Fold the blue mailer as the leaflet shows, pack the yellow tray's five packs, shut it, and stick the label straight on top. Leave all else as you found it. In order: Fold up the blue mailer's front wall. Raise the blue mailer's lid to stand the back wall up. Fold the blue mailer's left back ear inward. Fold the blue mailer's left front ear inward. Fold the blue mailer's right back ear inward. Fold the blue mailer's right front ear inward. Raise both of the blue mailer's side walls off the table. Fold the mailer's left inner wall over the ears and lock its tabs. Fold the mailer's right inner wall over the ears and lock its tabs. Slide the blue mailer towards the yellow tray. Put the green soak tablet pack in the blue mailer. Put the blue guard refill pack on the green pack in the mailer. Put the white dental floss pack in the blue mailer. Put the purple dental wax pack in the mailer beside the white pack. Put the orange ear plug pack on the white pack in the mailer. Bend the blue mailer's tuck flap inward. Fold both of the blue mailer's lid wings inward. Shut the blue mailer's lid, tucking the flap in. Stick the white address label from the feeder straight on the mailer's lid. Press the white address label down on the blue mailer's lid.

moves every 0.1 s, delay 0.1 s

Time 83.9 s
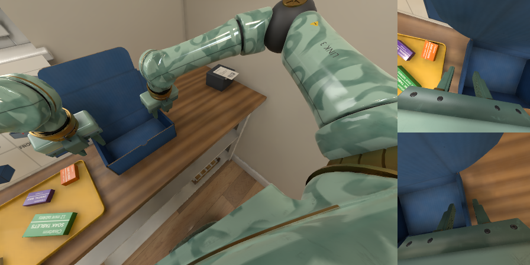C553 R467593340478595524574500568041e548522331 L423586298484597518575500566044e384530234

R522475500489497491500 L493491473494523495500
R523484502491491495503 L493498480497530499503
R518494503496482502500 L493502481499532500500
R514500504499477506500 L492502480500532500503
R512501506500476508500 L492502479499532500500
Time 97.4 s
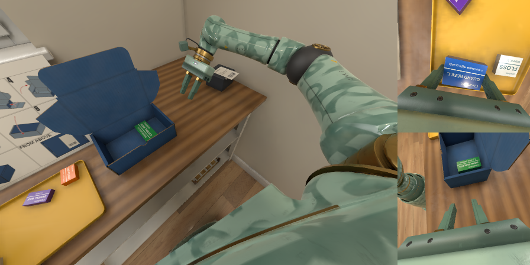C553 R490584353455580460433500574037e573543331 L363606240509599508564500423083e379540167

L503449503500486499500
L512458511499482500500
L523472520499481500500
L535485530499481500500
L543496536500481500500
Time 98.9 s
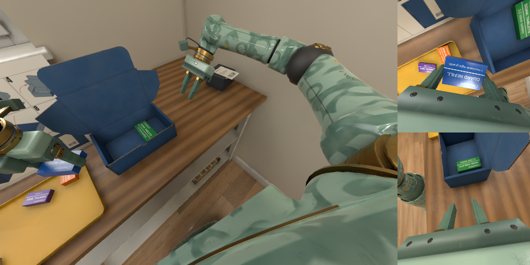C553 R491583353455580460433500574037e573543331 L417583286498599511599500511083e377535219

L533501552501481500500
L530501549501480500500
L530500549501480500500
L532500549501481500500
L532501550502481500500
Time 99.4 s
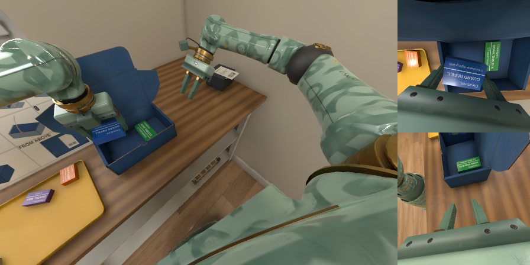C553 R491583353455580460433500574037e573543331 L436584313494599509588501547083e396531249

L530501548502482500500
L518500529501489500500
L506499509
hold
hold
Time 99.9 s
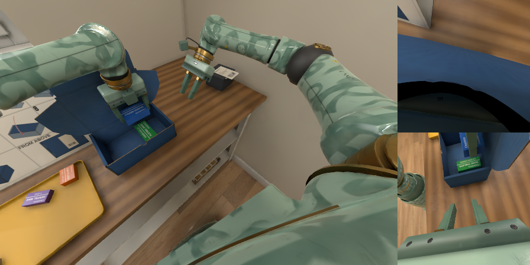C553 R490583353455580460433500574037e573542331 L448585331492599508575501567083e415530264

hold
hold
L501516500
L502532500
L501539500
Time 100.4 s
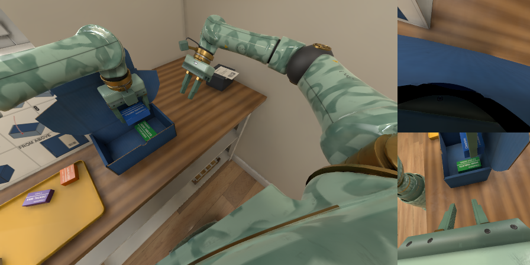C553 R490583353455580460433499574037e573543331 L448587332492599508575500567083e415531264

L500537500
R500499499 L500527499
L501515499501500500514
L501506499501500500513
hold
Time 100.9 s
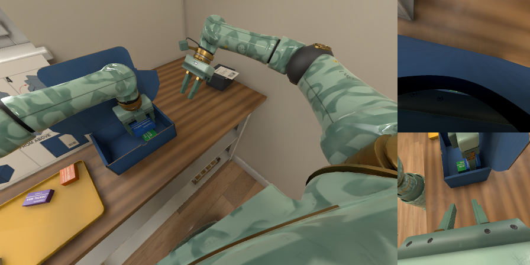C553 R490583353455580460433500574037e573543331 L448604332492599509575500567097e415542265

hold
hold
hold
L500480500
L499460499
L498451496500501500500
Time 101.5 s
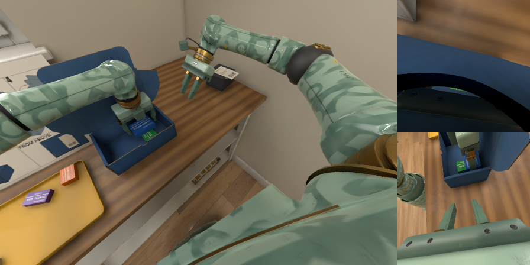C553 R490583353455580460433500574037e573543331 L448599332492599509575500567096e415540264

L494453490500503500497
L483470474500511500500
L473489458499518500497
L467498450499521500500
L467501448499522500497
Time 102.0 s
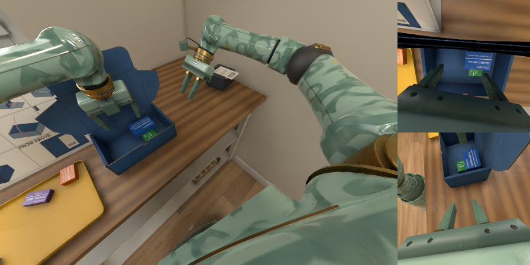C553 R490583353455580460433500574037e573543331 L440583319494599511586500551090e403529256

L470502451499523500500e461513454
L472501453499523499497e467514454
L470502448498522500500e469512447
L468503440499522500497
L468503440499522500500
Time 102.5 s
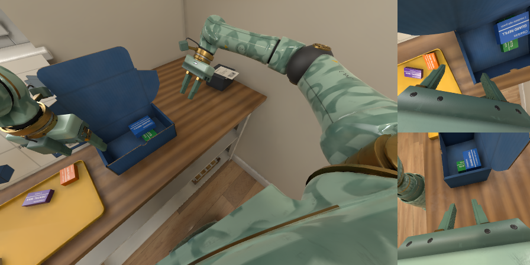C553 R490583353455580460433500574037e573543331 L422583292499599513599500511080e381535229

L468503443499522500500
L468503446499522500500
L468503446499523500494
L468502446499523500500
L469502447499522500500
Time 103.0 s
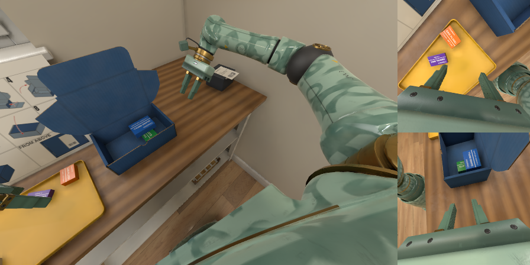C553 R490583353455580460433500574037e573543331 L404585262504599513595500469075e374539192

L468503446499522500500
L468503445499522500495
L468502446499522500500
L470502450499521500500
L481502468499513500500
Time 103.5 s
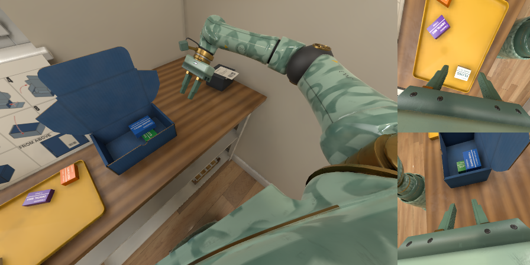C553 R490583353455580460433500574037e573543331 L387586234509599509575500434070e383536158

hold
hold
hold
hold
L500518499
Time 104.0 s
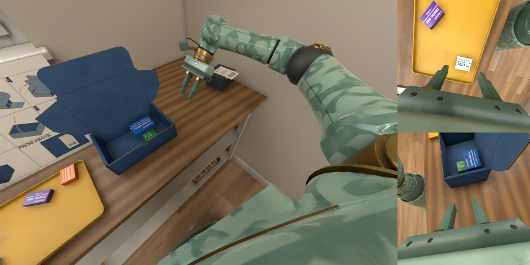C553 R490583353455580460433500574037e573543331 L384587228509599508569499428070e387534151

L500535500
L500534500500501500500
L500523499
L501511499
hold
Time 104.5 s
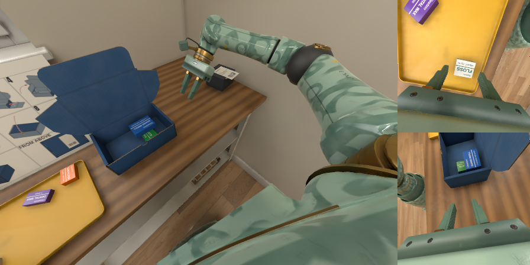C553 R490583353455580460433500574037e573543331 L384601228510599508569499427070e387535152

hold
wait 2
L500507499
L500514499
L501514499
L501510500
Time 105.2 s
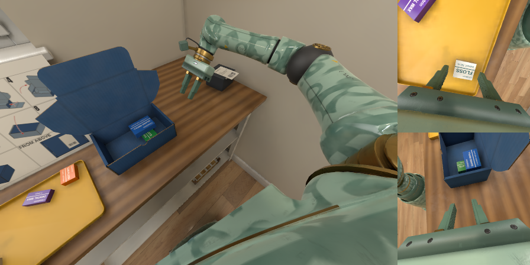C553 R490583353455580460433500574037e573543331 L384604228510599508569499427070e386535153

L500509500
L500509500
hold
L501501499
hold
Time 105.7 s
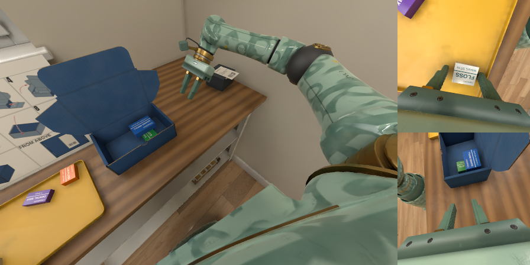C553 R490583353455580460433500574037e573543331 L384609228510599508569499427070e386535154

L500499499500500500474
hold
L500500500
hold
L500500500500500500493
L500500500500500500504
hold
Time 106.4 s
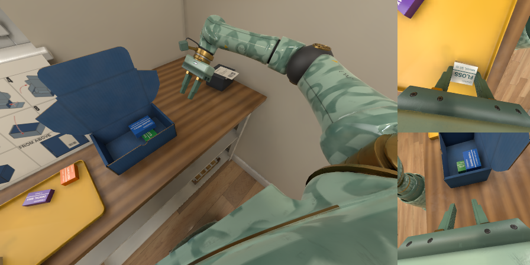C553 R490583353455580460433500574037e573543331 L384609228510599508569499427049e386535154

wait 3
L500483500
L500466500501499501500e505499492
L501453501500492501500e505499492
L502449503500484500500
L508458514499479499500
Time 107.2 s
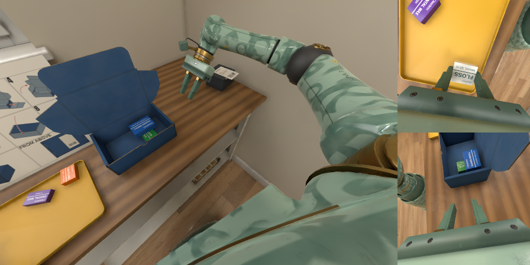C553 R490583353455580460433499574037e573543332 L384596229508599509572500431049e387535151

L517472528499478499500
L524486541499478500500
L529496548500477500500
L532500551501477500500
L533500552501477500500e483508566
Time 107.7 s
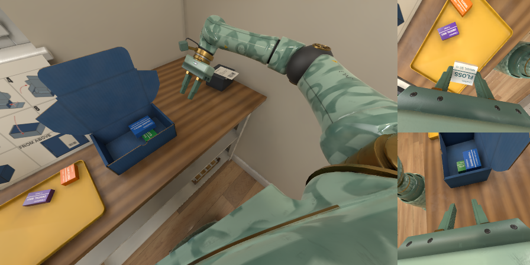C553 R490583353455580460433500574037e573543331 L393583245504599510594500466049e379537168

L532500552500477500500e489503569
L532500552500477500500e496499570
L532500551501478500500
L532500551501478500500
L531500551501477500500
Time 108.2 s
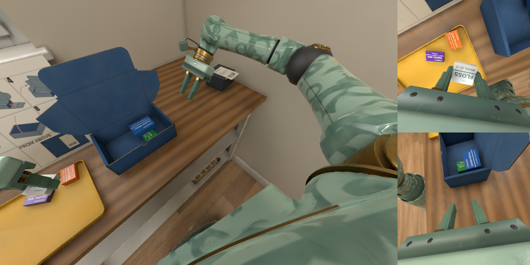C553 R490584353455580460433500574037e573543331 L411584274499599511600500509049e374539206

L529500550501477501500
L526501554501477501500
L522502558501477500500
L520502558502477500500
L518501554502479500500
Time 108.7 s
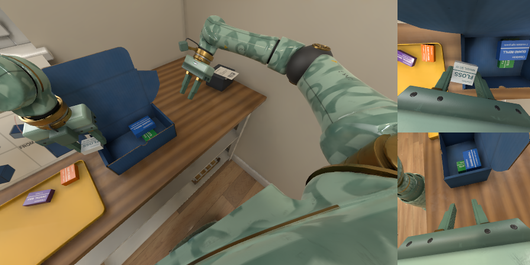C553 R490584353455580460433500574037e573543331 L427584302494599508587501550049e387534239

L511501533502487501500
L503500511
L498499500501499500500
hold
hold
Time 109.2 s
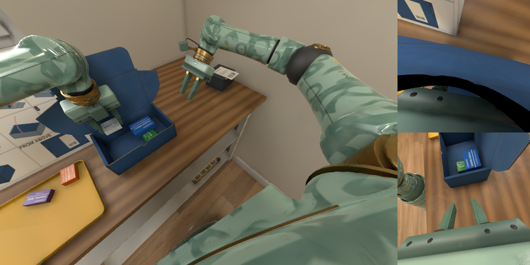C553 R490583353455580460433500574037e573543332 L432585317492599509574500567049e397533251

hold
L500519498
L500538498e498528499
L499548498
L500546499
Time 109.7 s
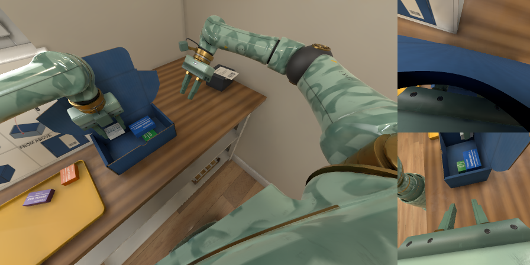C553 R490583353455580460433500574037e573543331 L432596317492599508574500567049e397542251

L501534499
L501519499501500500515
L500507499501500500513
L500502499
L500499500500500500500
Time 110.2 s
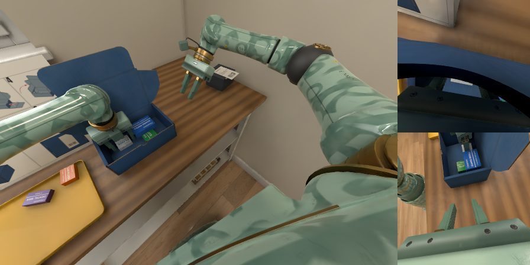C553 R490583353455580460433500574037e573543331 L432609317492599509574500567062e397549250

L500499500
hold
hold
L500481499
L500462500
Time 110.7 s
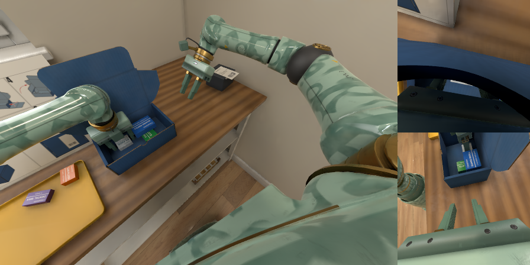C553 R490583353455580460433500574037e573543331 L432606317492599509574500567062e397547250

L500450500
L499447497500501500503
L495459483500504500500
L490476468499507500504
L485490458499510500500
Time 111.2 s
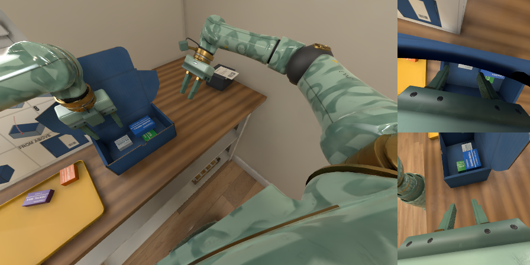C553 R490583353455580460433500574037e573543331 L430585312492599510577500564069e394534248

L482498452499512499504
L475501447499513499500e470509449
L468502446499513500504e472511441
L462504455499513500500
L457504467499513500504
